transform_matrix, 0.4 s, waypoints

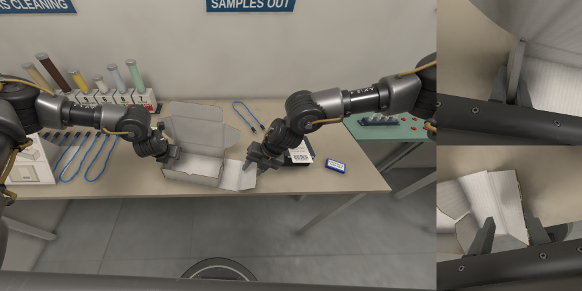R 470 -111 60, 5 28 -96, -17 -94 -29, 46. L 553 203 27, 47 -7 -88, -16 -99 -1, 9. Base. Head 2 49. Camera 123 0 592, 65 2 -76, 4 -100 0
right matrix: 0.985 -0.165 0.049 0.470 -0.172 -0.943 0.285 -0.111 -0.001 -0.289 -0.957 0.060; gripper: 0.046
left matrix: 0.865 -0.165 0.475 0.553 -0.147 -0.986 -0.074 0.203 0.480 -0.006 -0.877 0.027; gripper: 0.009
base: 0.000 0.000 0.000
head: 0.036 0.862

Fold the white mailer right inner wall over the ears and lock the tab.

right matrix: 0.985 -0.155 0.075 0.476 -0.173 -0.892 0.419 -0.090 0.002 -0.425 -0.905 0.078; gripper: 0.045
left matrix: 0.870 -0.164 0.464 0.554 -0.146 -0.986 -0.076 0.203 0.470 -0.002 -0.883 0.013; gripper: 0.000
base: 0.000 0.000 0.001
